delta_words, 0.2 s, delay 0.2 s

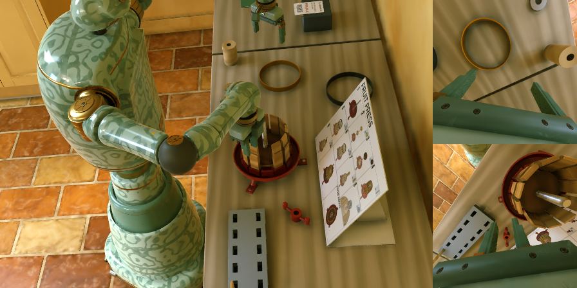R -74 1285 1129, 0 100 -1, 58 0 82, 28. L 12 1337 1714, 0 100 0, -74 0 67, 110. Base. Camera 1489, -10 74 67, 99 13 0

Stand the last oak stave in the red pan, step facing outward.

R left 23 down 3 near 113 cw 15 L right 0 B500500500
